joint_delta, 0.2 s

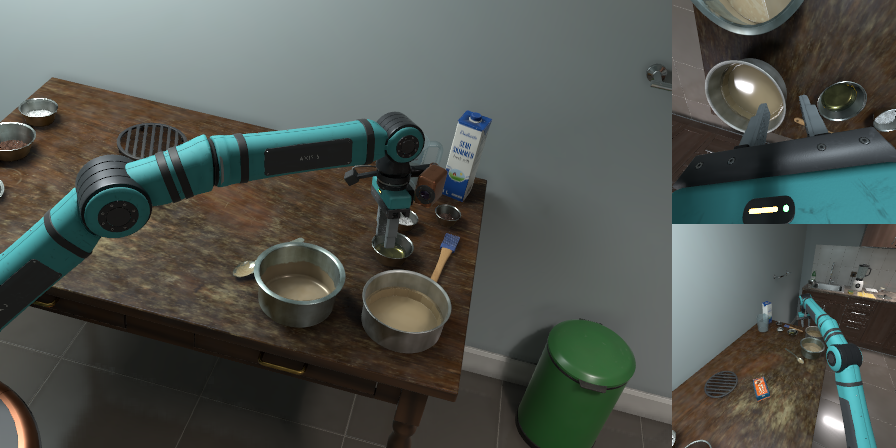R joints 12 41 46 -10 93 5, 1005 -232 152, -5 -16 -99, 29 94 -17, 42. Camera 140 -1178 1172, 48 62 -62, 84 -52 13

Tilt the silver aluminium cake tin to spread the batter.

R511531466504498489500
